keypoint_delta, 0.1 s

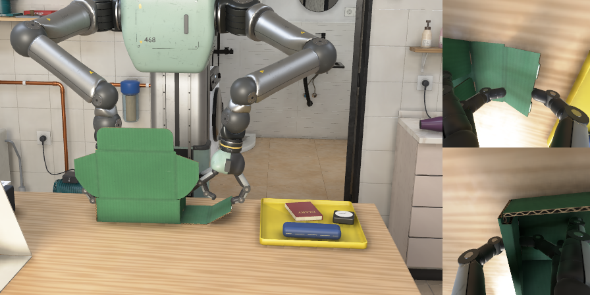R -320 578 1567, -6 100 -7, 100 6 -7, 4, tips 0 -11 128, 23 91 138, 0 11 130, -23 81 144. L 6 552 1544, -15 99 1, 99 15 -4, 40, tips 0 34 131, 23 -102 129, 0 -24 130, -23 -102 130. Base. Camera 595, 0 25 97, 100 -1 0

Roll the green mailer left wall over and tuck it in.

R510518502483497510474500512t500512491i500498502m500479486r500498501 L478490500480499501508500500t500485495i500499499m500500500r500499499 B500500500
